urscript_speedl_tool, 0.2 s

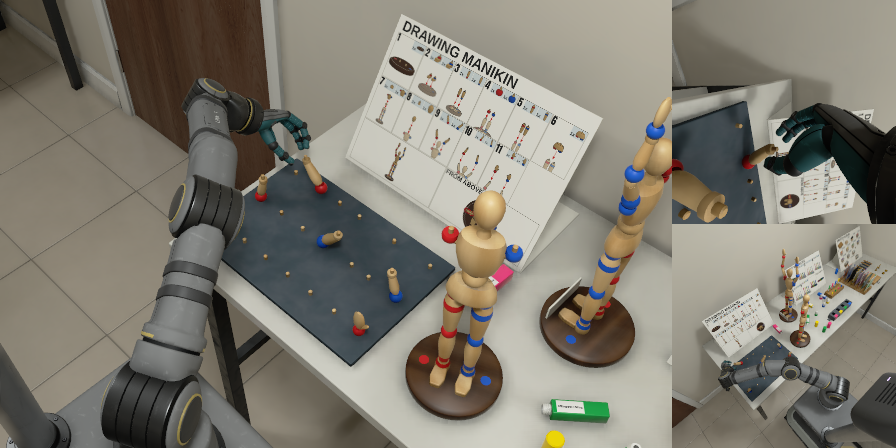R -82 997 1043, 53 80 -29, 49 -1 87, 32, tips 13 17 105, 20 62 105, 5 62 105. Base. Camera 1885, -1 76 65, 100 1 0

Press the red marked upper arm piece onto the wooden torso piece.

speedl(in_tool([0.000, 0.004, 0.047, 0.14, -0.17, 0.38]), a=5)
rq_move(153)
set_thumb([0.000, 0.000, 0.000])
set_index([0.000, 0.000, 0.000])
set_middle([0.000, 0.000, 0.000])
set_base([0.000, 0.000, 0.00])
